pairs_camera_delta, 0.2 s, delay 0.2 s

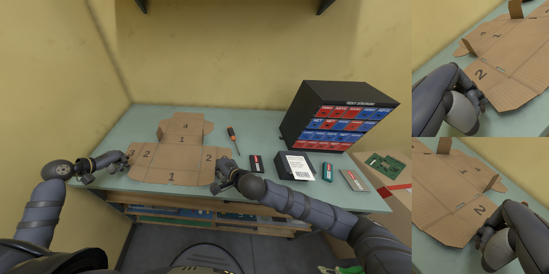R 48 160 597, -22 54 81, -25 -84 49, 0, tips 21 44 81, 18 45 124, 6 44 74, -10 40 66, -22 39 59. L -351 136 619, 25 56 79, -40 80 -44, 0, tips 21 -44 80, 18 -45 124, 6 -43 74, -10 -40 66, -22 -39 59. Base. Head 7 46. Camera 571, 0 -70 -72

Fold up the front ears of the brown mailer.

R: position x=-13 y=-15 z=-16 rotation rx=+0.9 ry=-5.3 rz=+4.9 thumb thumb_x=+0 thumb_y=+1 thumb_z=-1 index index_x=-1 index_y=+5 index_z=+2 middle middle_x=+0 middle_y=+0 middle_z=+0 ring ring_x=+0 ring_y=+0 ring_z=+0 little little_x=+0 little_y=+0 little_z=+0 | L: position x=+13 y=-14 z=-16 rotation rx=-0.6 ry=+5.3 rz=-4.7 thumb thumb_x=+0 thumb_y=+0 thumb_z=+0 index index_x=-1 index_y=-6 index_z=+2 middle middle_x=+0 middle_y=+0 middle_z=+0 ring ring_x=+0 ring_y=+0 ring_z=+0 little little_x=+0 little_y=+0 little_z=+0 | base forward=+0 left=+0 turn_left=+0.0
